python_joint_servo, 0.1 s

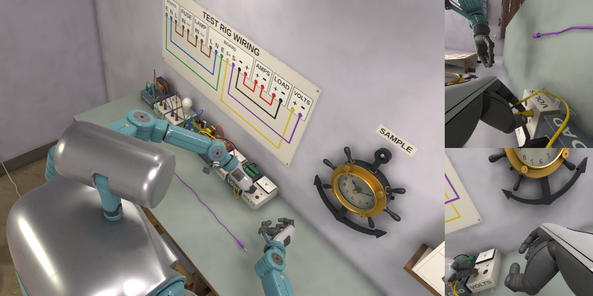R joints 58 53 -77 112 -2 -36 144, 559 -129 126, 36 79 -50, 91 -42 0, 13, tips 18 27 106, 17 67 108, 6 44 74. L joints 79 25 -92 70 107 -25 -85, 629 35 68, 59 -16 -79, 15 99 -8, 0, tips 11 -37 123, 16 -56 126, 7 -45 63. Torso joints 296. Base. Camera -79 -393 1136, 52 44 -73, 75 -65 13
right.servo_j([1.010, 0.930, -1.349, 1.960, -0.031, -0.623, 2.507])
right.gripper.move(0.013)
right.move_thumb(0.018, 0.027, 0.106)
right.move_index(0.017, 0.067, 0.108)
right.move_middle(0.006, 0.044, 0.074)
left.servo_j([1.375, 0.439, -1.601, 1.223, 1.870, -0.432, -1.489])
left.gripper.move(0.000)
left.move_thumb(0.011, -0.037, 0.123)
left.move_index(0.016, -0.056, 0.126)
left.move_middle(0.007, -0.045, 0.063)
torso.move(0.296)
base.move(0.000, 0.000, 0.000)

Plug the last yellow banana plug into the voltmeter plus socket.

right.servo_j([1.010, 0.930, -1.349, 1.962, -0.032, -0.624, 2.507])
right.gripper.move(0.014)
right.move_index(0.018, 0.067, 0.107)
left.servo_j([1.386, 0.439, -1.605, 1.226, 1.861, -0.437, -1.471])
left.move_thumb(0.018, -0.059, 0.114)
left.move_index(0.021, -0.030, 0.113)
left.move_middle(0.006, -0.045, 0.063)
